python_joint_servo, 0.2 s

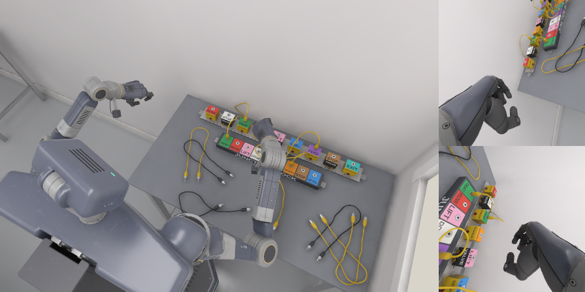R joints 53 47 -56 91 59 -53 -74, 636 -239 208, 74 -17 -65, 34 93 14, 11, tips 17 29 106, 18 66 108, 6 43 74, -10 40 66, -21 39 59. L joints 66 61 -61 103 64 -77 -22, 524 287 228, 23 14 -96, -76 64 -9, 10, tips 17 -29 106, 17 -65 108, 6 -43 74, -10 -40 66, -21 -39 59. Torso joints 641. Base. Camera -15 -379 1236, 42 24 -87, 45 -89 -3
right.servo_j([0.922, 0.816, -0.973, 1.589, 1.025, -0.917, -1.285])
right.gripper.move(0.011)
right.move_thumb(0.017, 0.029, 0.106)
right.move_index(0.018, 0.066, 0.108)
right.move_middle(0.006, 0.043, 0.074)
right.move_ring(-0.010, 0.040, 0.066)
right.move_little(-0.021, 0.039, 0.059)
left.servo_j([1.148, 1.065, -1.065, 1.801, 1.122, -1.344, -0.391])
left.gripper.move(0.010)
left.move_thumb(0.017, -0.029, 0.106)
left.move_index(0.017, -0.065, 0.108)
left.move_middle(0.006, -0.043, 0.074)
left.move_ring(-0.010, -0.040, 0.066)
left.move_little(-0.021, -0.039, 0.059)
torso.move(0.641)
base.move(0.000, 0.000, 0.000)

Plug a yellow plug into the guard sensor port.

right.servo_j([0.923, 0.818, -0.972, 1.588, 1.029, -0.922, -1.282])
right.move_thumb(0.017, 0.028, 0.106)
right.move_index(0.018, 0.066, 0.107)
right.move_ring(-0.010, 0.040, 0.065)
right.move_little(-0.021, 0.040, 0.059)
left.gripper.move(0.011)
left.move_index(0.017, -0.065, 0.107)
